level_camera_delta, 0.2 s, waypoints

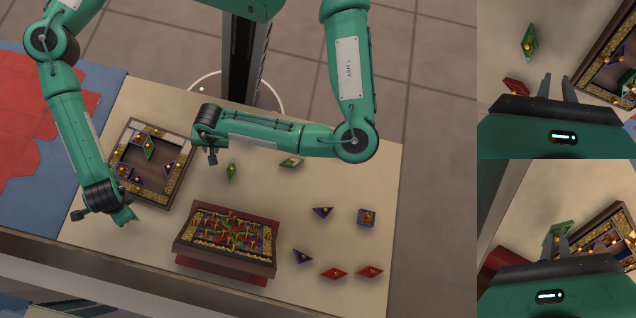R -282 1050 198, 0 100 -1, -59 1 81, 11. L -33 1052 403, 0 100 -1, -100 0 7, 24. Base. Camera 1139, 5 94 33, 100 -5 0

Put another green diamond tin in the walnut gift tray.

R499488516500495500489 L553500507501506499500 B500500500
